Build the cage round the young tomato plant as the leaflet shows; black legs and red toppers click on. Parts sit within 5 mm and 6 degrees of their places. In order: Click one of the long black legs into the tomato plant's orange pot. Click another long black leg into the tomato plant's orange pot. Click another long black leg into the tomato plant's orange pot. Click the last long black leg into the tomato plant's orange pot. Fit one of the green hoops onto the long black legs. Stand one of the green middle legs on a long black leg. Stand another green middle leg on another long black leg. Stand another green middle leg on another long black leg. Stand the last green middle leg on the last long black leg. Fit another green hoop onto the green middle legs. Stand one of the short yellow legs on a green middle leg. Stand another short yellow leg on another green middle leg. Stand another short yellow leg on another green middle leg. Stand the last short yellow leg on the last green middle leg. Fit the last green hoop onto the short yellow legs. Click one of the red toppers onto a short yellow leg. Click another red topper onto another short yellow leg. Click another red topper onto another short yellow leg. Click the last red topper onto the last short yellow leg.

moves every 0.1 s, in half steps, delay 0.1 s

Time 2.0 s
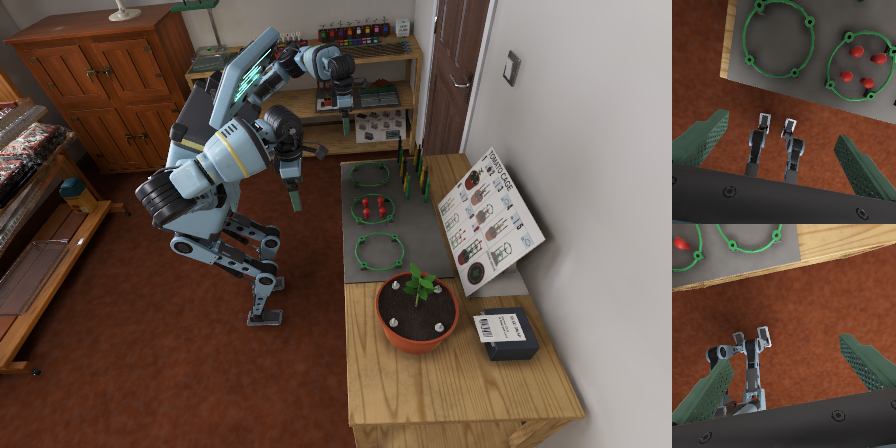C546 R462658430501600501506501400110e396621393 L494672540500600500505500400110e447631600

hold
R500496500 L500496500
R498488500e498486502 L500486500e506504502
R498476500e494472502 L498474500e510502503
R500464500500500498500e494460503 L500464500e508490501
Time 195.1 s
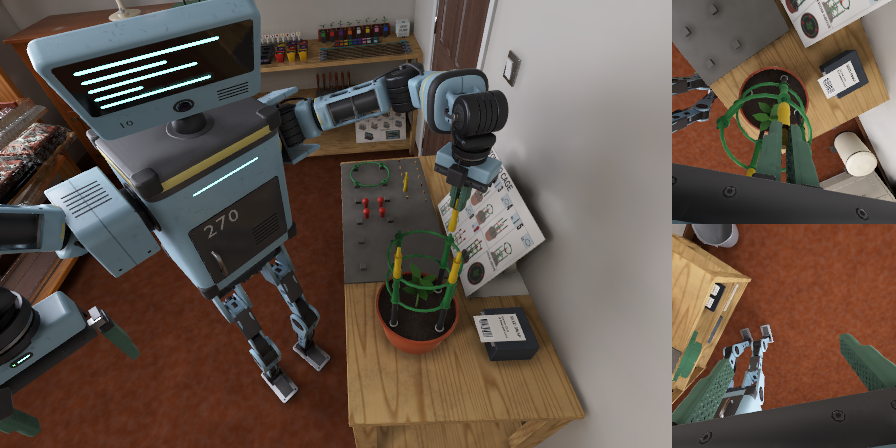C546 R414608287503600498430501428110e344565321 L554635386500600500571500430007e536600458

hold
hold
hold
L502502500
L502504500e498494500
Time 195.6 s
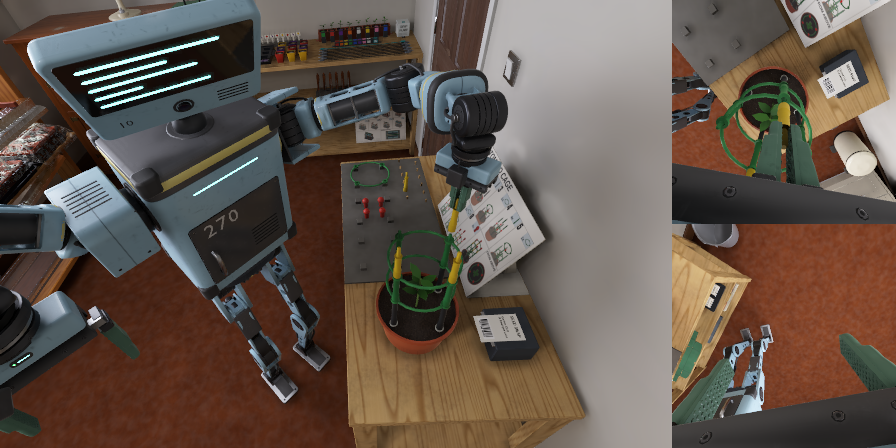C546 R414608287503600498430501428110e344565321 L554635386500600500571500430007e536600458

L502506498
hold
L502504498
hold
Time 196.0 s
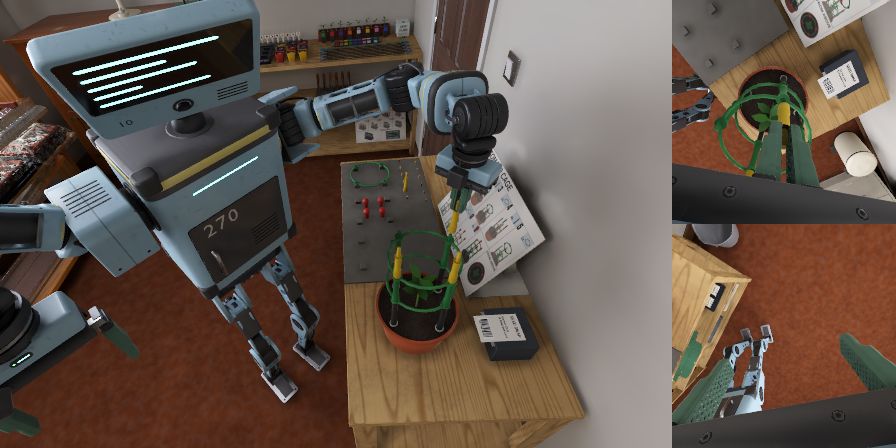C546 R414608287503600498430501428110e344565321 L555636386500600500571500430007e536600458

hold
hold
L498502502
L498506502
L498508502
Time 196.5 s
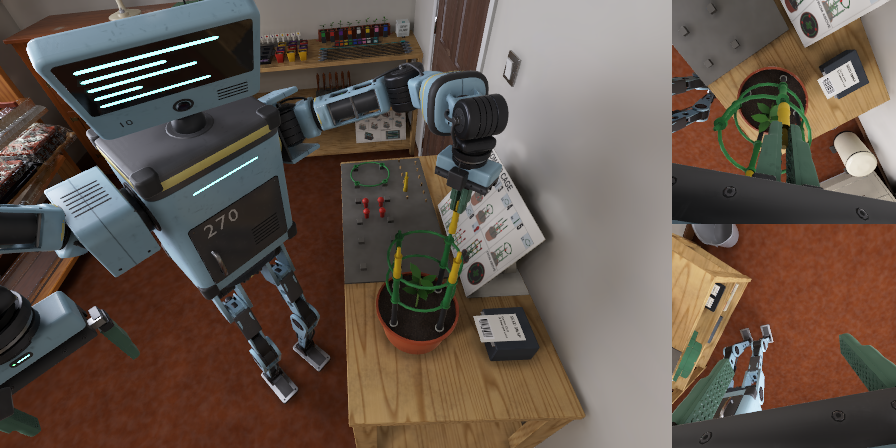C546 R414608287503600498430501428110e344565321 L555636386500600500571500430007e536600458

L498508502
L500508502
L500508500
L500510500
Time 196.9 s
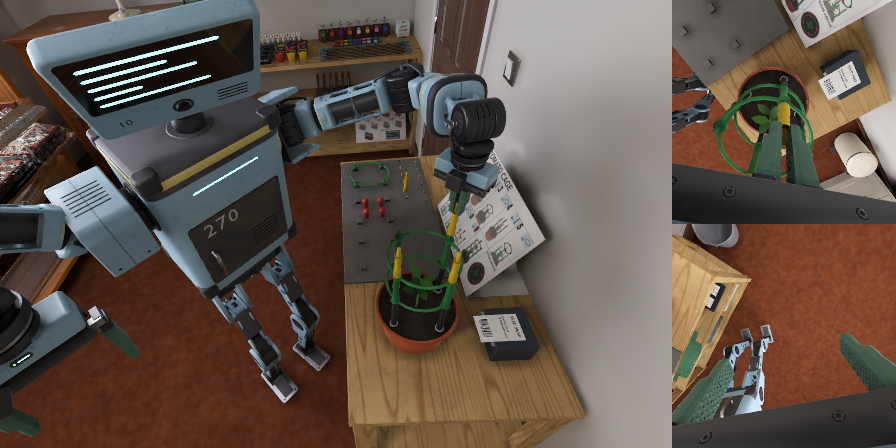C546 R414608287503600498430501428110e344565321 L555638386500600500571500430007e536601459

L500510500
L500508500
L500508500
L500510500
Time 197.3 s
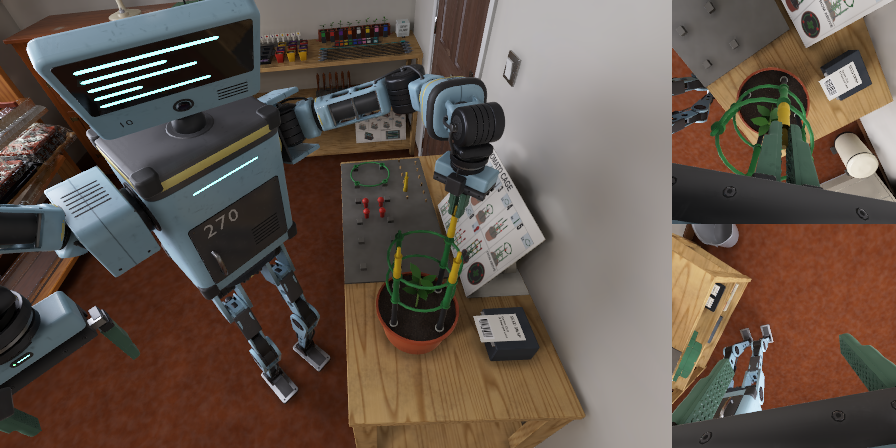C546 R414608287503600498430501428110e344565321 L555640386500600500571500430007e536602459

L500510500
L500510500
L500510500
L500510500
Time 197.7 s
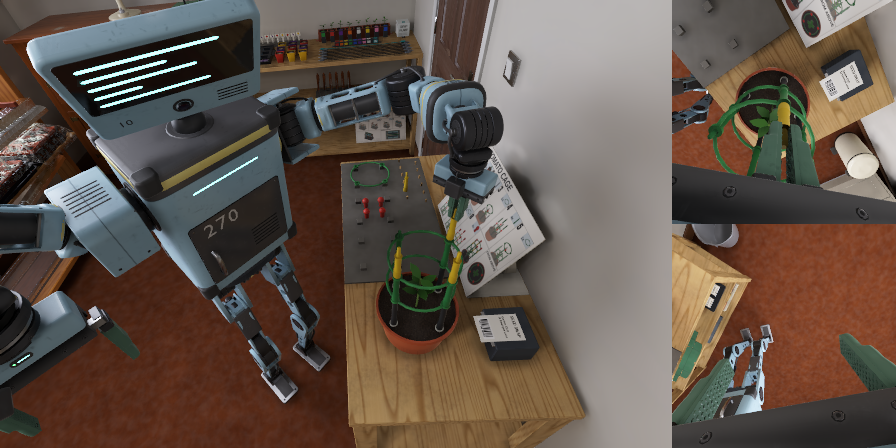C546 R414608287503600498430501428110e344565321 L554642386500600500571500430007e537603460

L500508500
hold
L500502500
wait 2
L500500500500500500515
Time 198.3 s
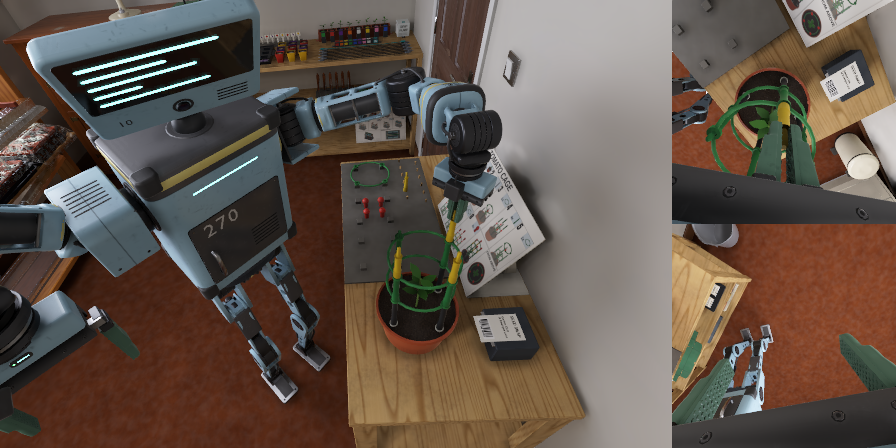C546 R414608287503600498430501428110e344565321 L554643386500600500571500430007e537603460

hold
hold
hold
hold
hold
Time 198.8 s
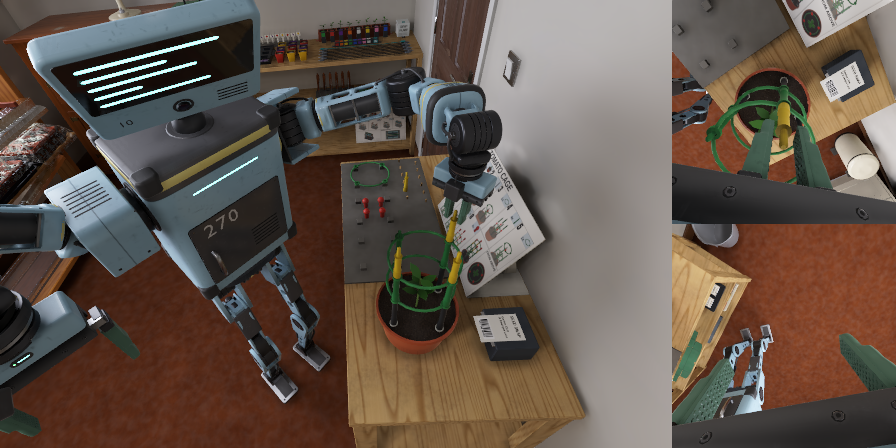C546 R414608287503600498430501428110e344565321 L554643386500600500571500430022e537603460

L500488500
L500470500
L499450510
L498438528
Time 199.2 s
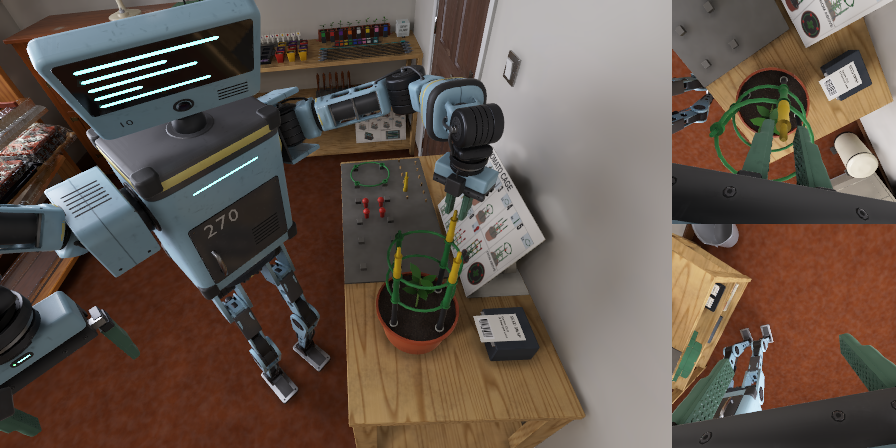C546 R414608287503600498430501428110e344565321 L554639386500600500571500430022e537602460

L498454554
L497496580
L498530594500498500504
L498546596
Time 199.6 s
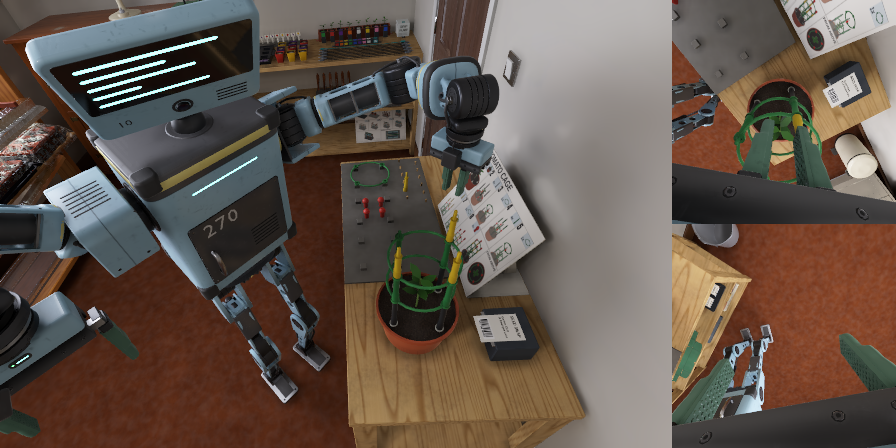C546 R414608287503600498430501428110e344565321 L554633400500600500572500430023e536600469

L497552592
L495554588
L495554588
L495556590
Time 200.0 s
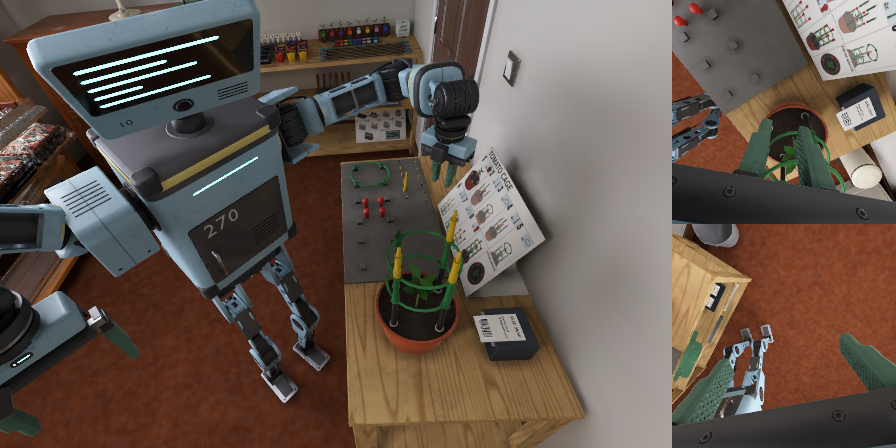C546 R414608287503600498430501428110e344565321 L554645420501600500572499431026e534609490

L497554590
L497554590
L497554590
L497554590
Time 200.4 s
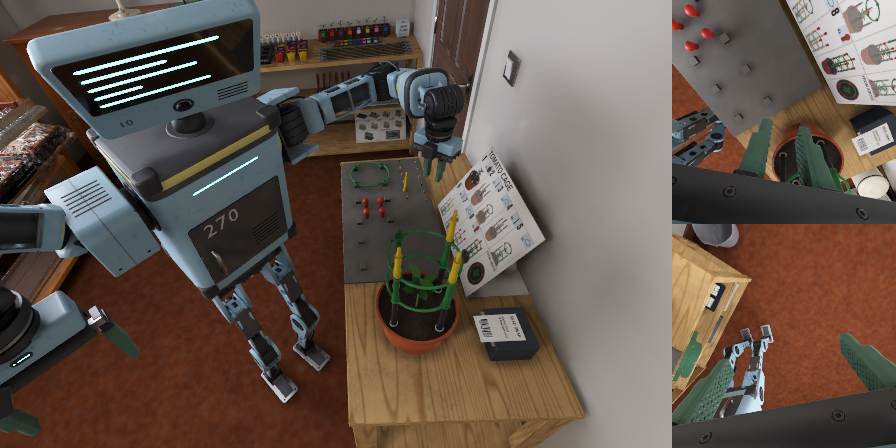C546 R414608287503600498430501428110e344565321 L553657440501600500572499431026e527617508

L497554590
L497554588
L497554588
L495554590e439530553
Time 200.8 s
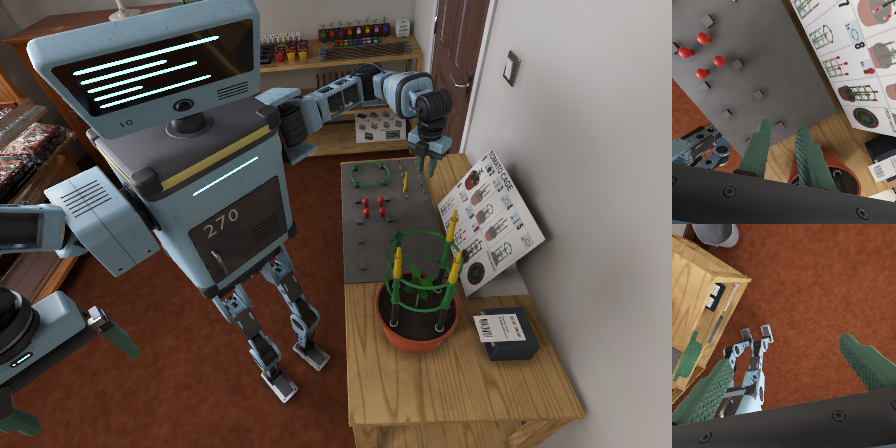C546 R414608287503600498430501428110e344565321 L553669459501600500572499431026e516624524

L495554590
L497554588
L497556590
L497554590
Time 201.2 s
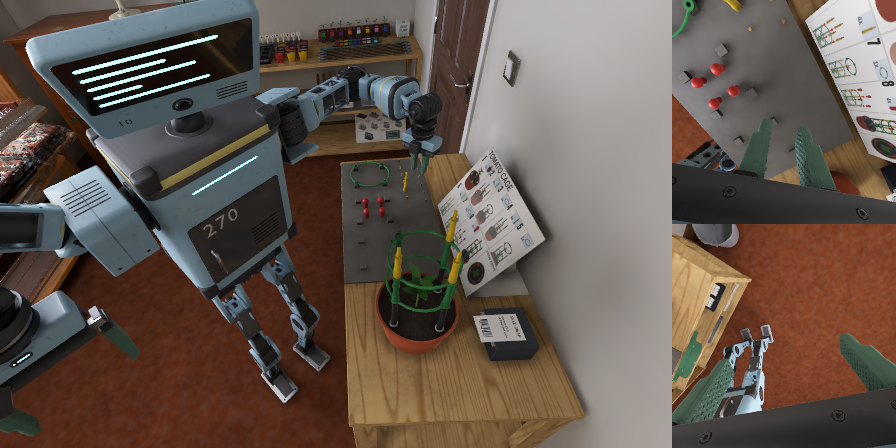C546 R414608287503600498430501428110e344565321 L553681479500600500572500431026e502629535

L497554588e444516528
L497554588500500500500e448516522
L497554588e452510518
L497554590e459508515
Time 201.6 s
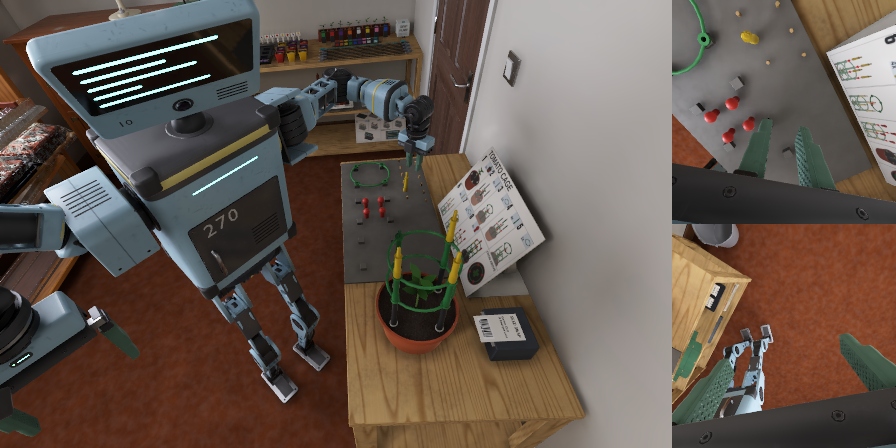C546 R414608287503600498430501428110e344565321 L552693498500600500572500430026e490632541

L497554586e465508511
L495554582e473508508
L496552572e482508505
L497548556e490508503
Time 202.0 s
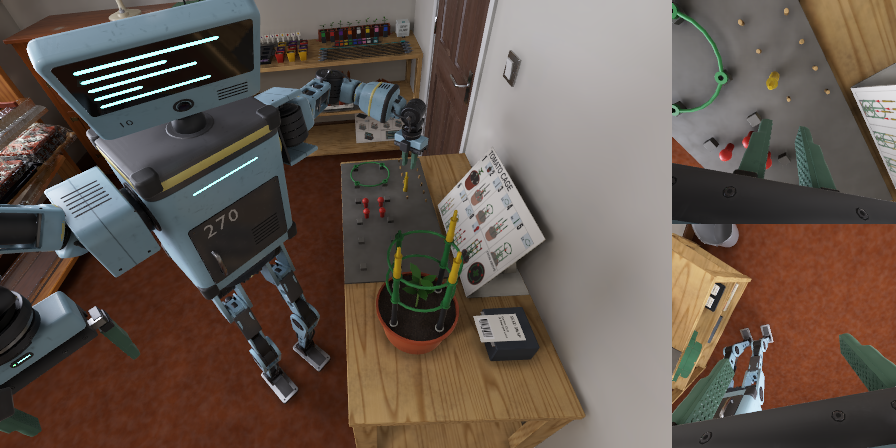C546 R414608287503600498430501428110e344565321 L552705517500600500572500431026e482634544

L499542538e498506500
L500534520e502506498
L499522508
L500508502
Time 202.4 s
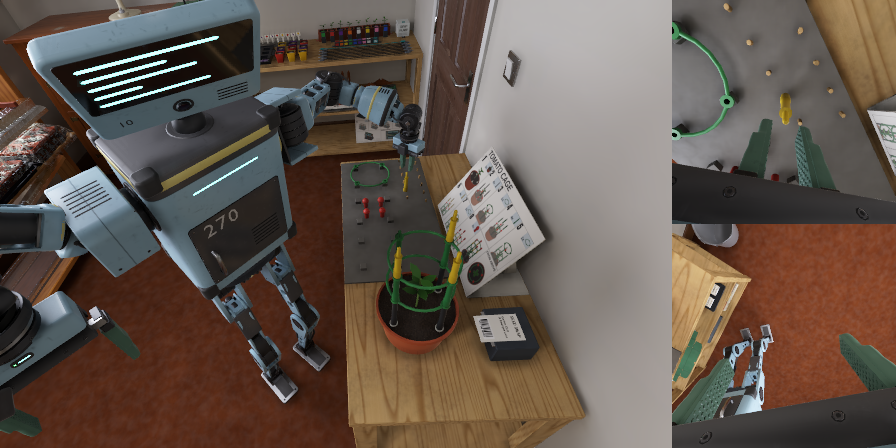C546 R414608287503600498430501428110e344565321 L552713524500600500572500431026e480636544

L500502500
hold
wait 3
L498496500
L496492502
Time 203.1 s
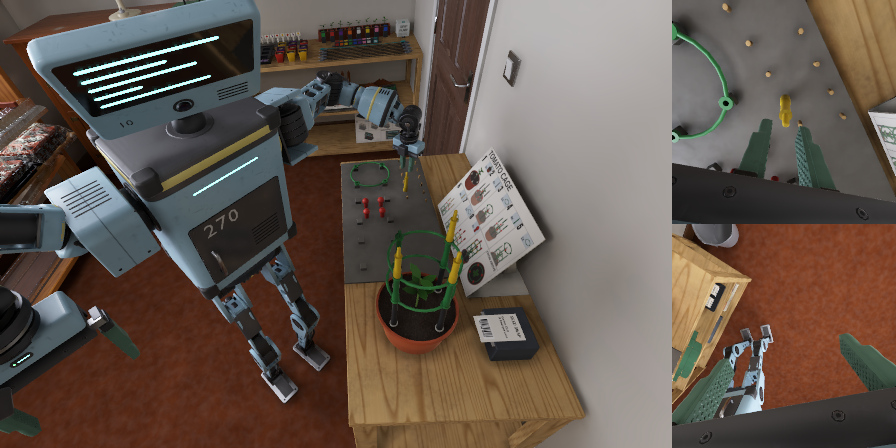C546 R414608287503600498430501428110e344565321 L552714524500600500572500431026e481636544

hold
hold
hold
L504514500
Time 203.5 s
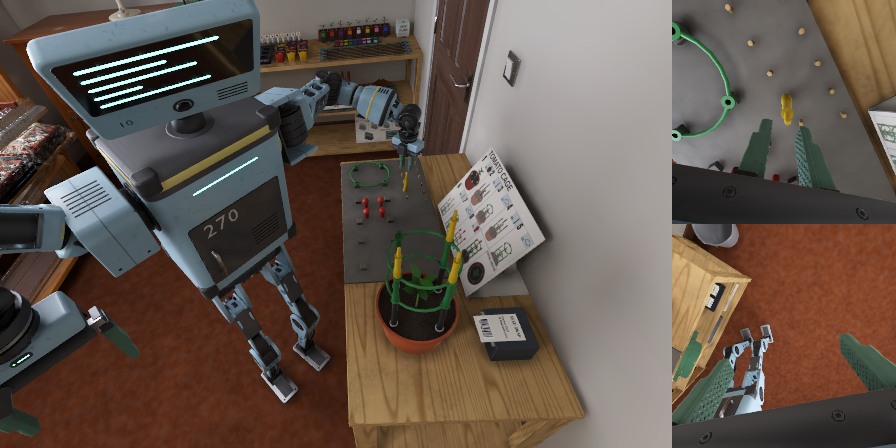C546 R414608287503600498430501428110e344565321 L551713525500600500572500431026e480635545

L506528498
L506536498
L504536498
L502530500e510514495
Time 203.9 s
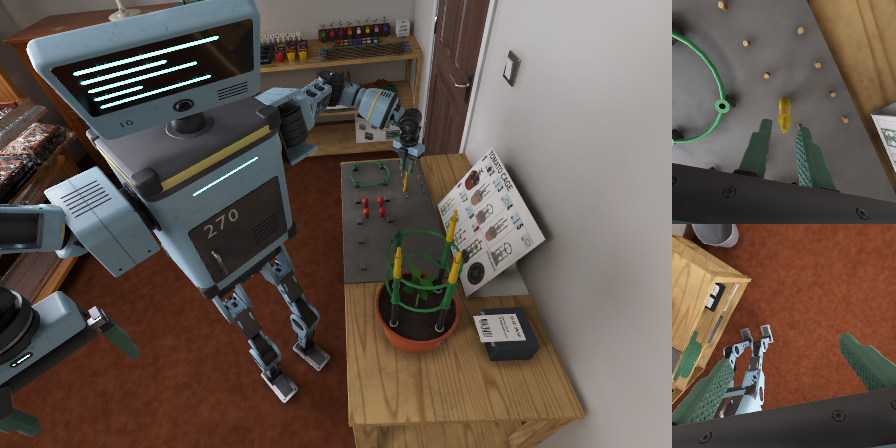C546 R414608287503600498430501428110e344565321 L553719524500600500572500431026e483636543

L500522500
L498516500
L498510500
hold
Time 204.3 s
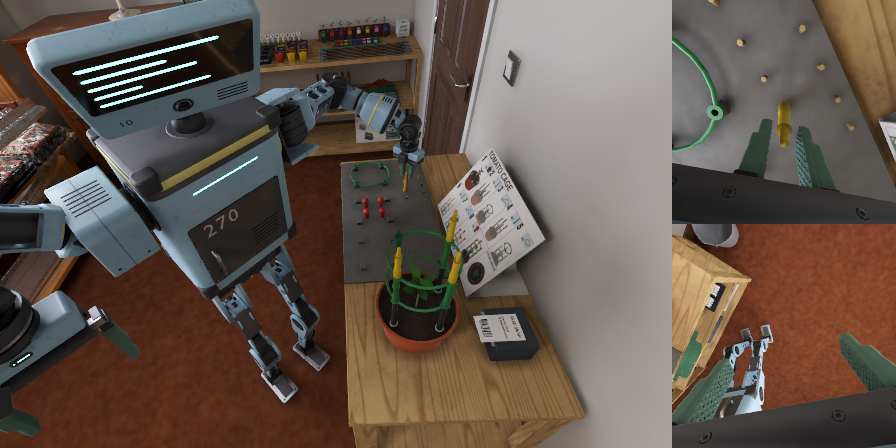C546 R414608287503600498430501428110e344565321 L553723524500600500572500431026e484638543

hold
L500500500500500500474
hold
hold
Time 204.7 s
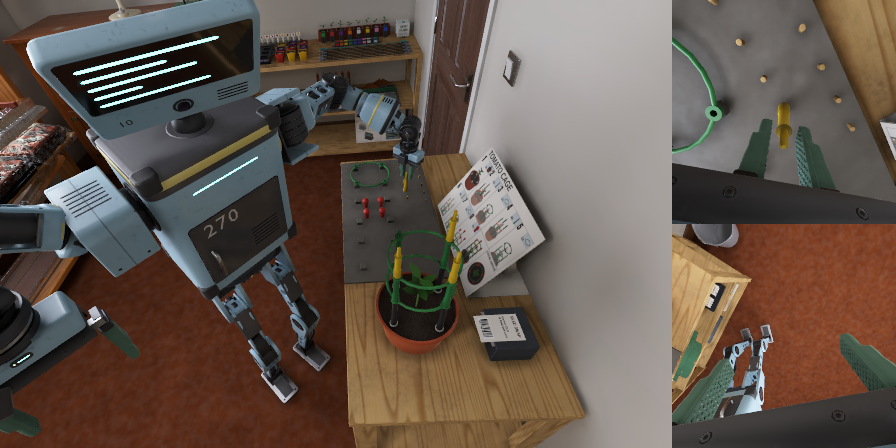C546 R414608287503600498430501428110e344565321 L553724524500600500572500431015e484638543

hold
L500496500
L500480500
L500460498
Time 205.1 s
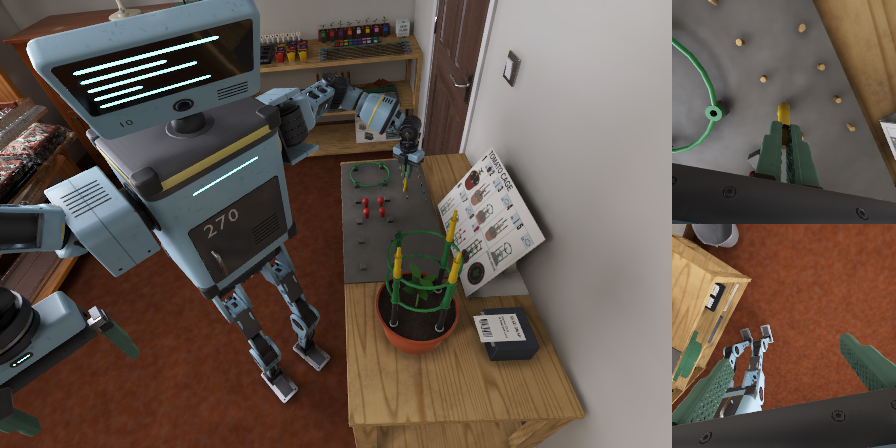C546 R414608287503600498430501428110e344565321 L553723524500600500572500431007e484638543

L497438482e485490507
L493426461e485490507
L489426441e494488503
L486434427e504490500
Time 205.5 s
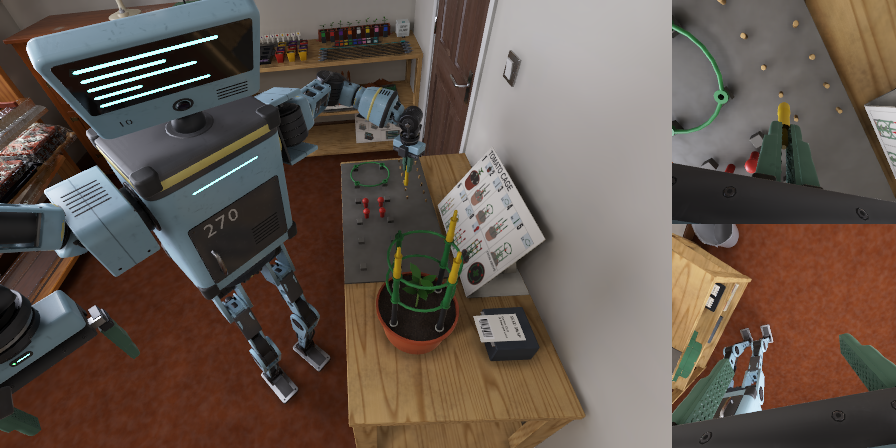C546 R414607287503600498430501428110e344565321 L552711520501600500572499431007e481635544

L487440417e512492497
L487442413e521494494
L485444414e529494490
L485442412e533494489
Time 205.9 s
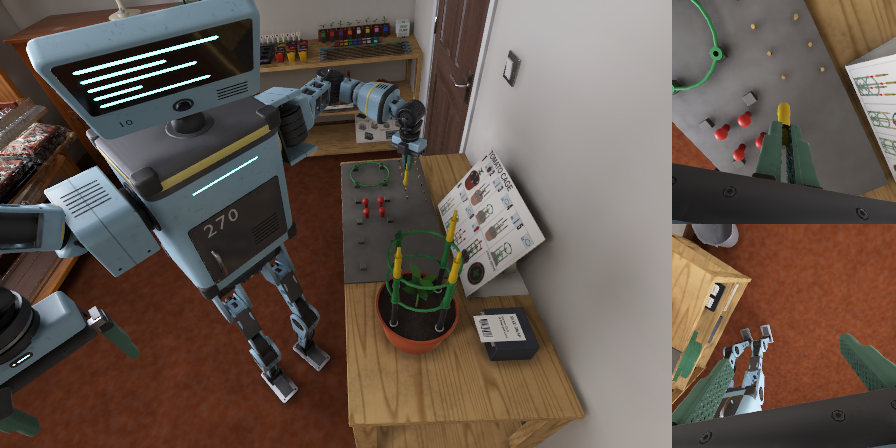C546 R414608287503600498430501428110e344565321 L548696501501600500572500431007e484633543

L483444412e541492485
L485446414e548492482
L487442415e552492476
L485444414
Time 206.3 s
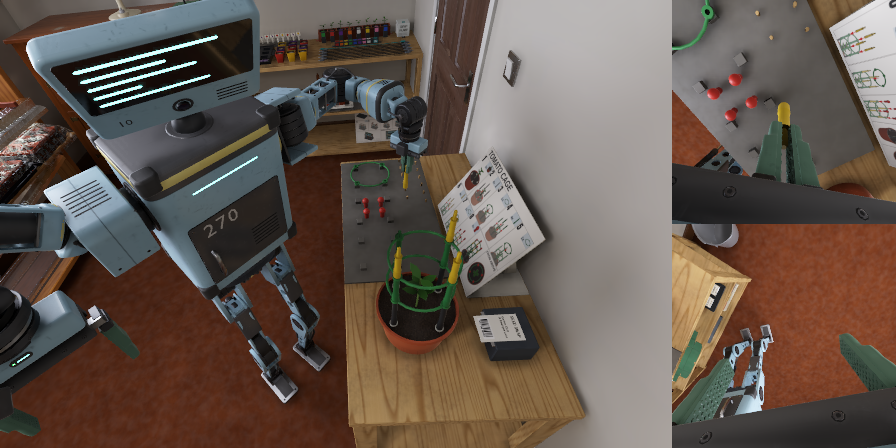C546 R414607287503600498430501428110e343564321 L545685484501600500572499431007e491632541

L485444412
L485442412
L485444414
L485444414
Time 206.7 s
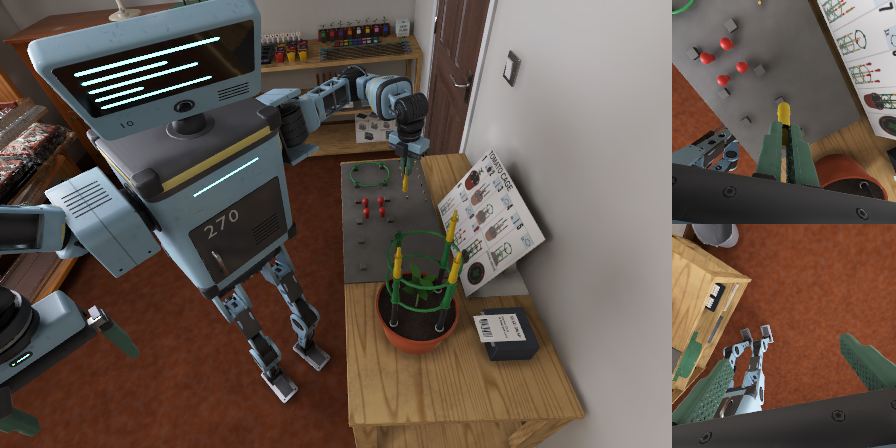C546 R414607287503600498430501428110e344565321 L541672465501600500572500431007e505628533

L485444414
L485444412
L485444414
L485444414e554456424
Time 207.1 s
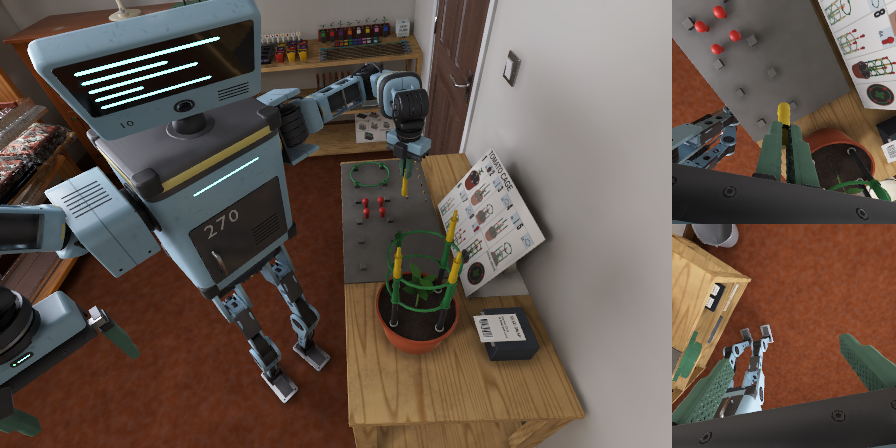C546 R414608287503600498430501428110e344565321 L537660446500600500572500431007e519622520

L485444414
L487442413
L485446412
L485442412
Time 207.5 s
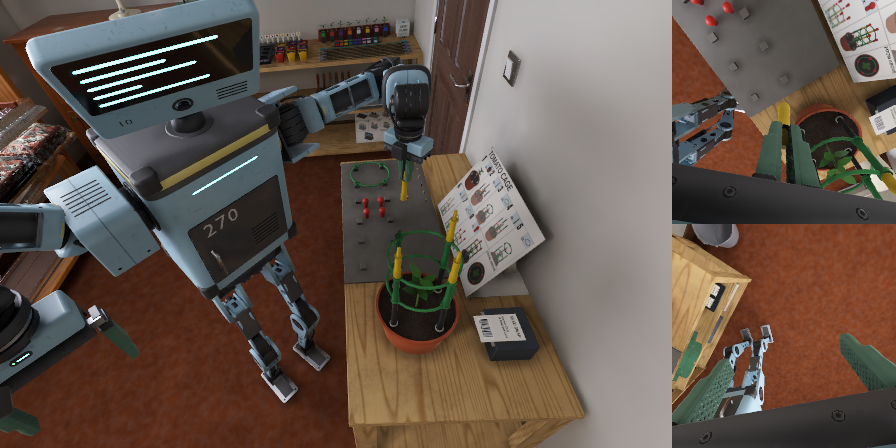C546 R414608287503600498430501428110e344565321 L533646425500600500572500431007e532610497

L485444414
L485446414e515454413
L485452414e507454412
L485462418e503462416
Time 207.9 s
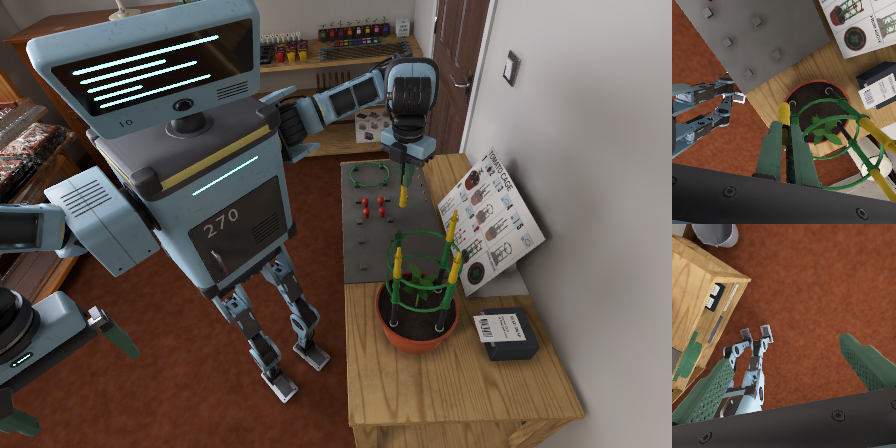C546 R414608287503600498430501428110e344565321 L529634406500600500572500431007e535600478

L488482429
L491508443
L495520465
L499526488
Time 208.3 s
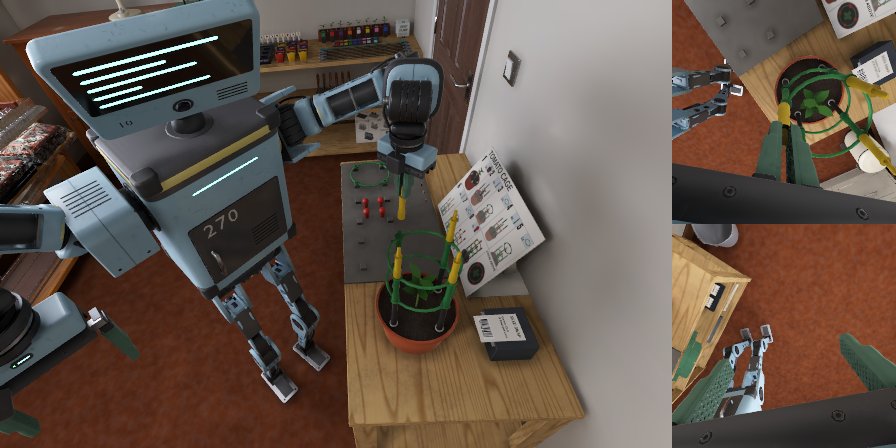C546 R414608287503600498430501428110e344565321 L526632392500600500572500430007e535597466

L500518498
hold
hold
hold
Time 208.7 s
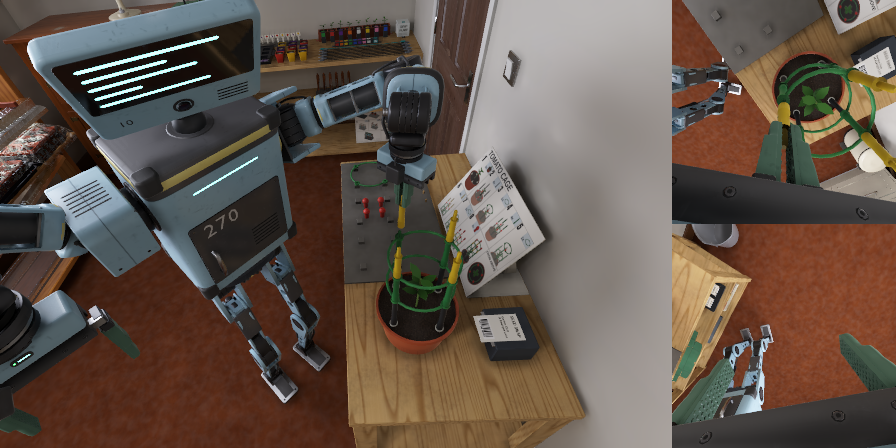C546 R414608287503600498431501428110e344565321 L526635391500600500572500431007e536598466

hold
hold
L500502500
L502504498
L504504498
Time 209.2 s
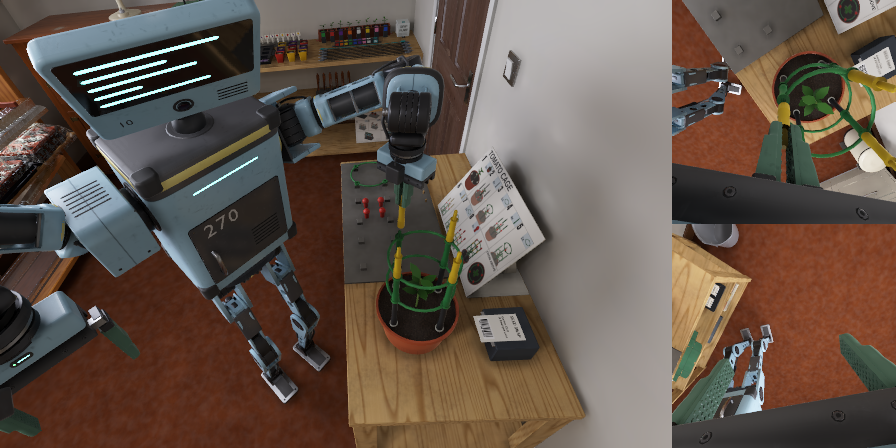C546 R414608287503600498430501428110e344565321 L526635391500600500572500430007e536599466

L502502498
hold
hold
hold
L498502502
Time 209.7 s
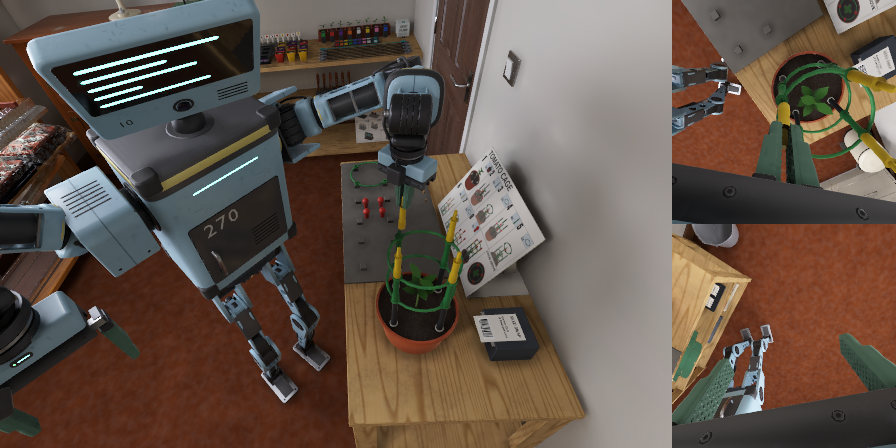C546 R414608287503600498430501428110e344565321 L526635391500600500572500431007e536599466

L498506502
L498508502
L498508502
L498506500
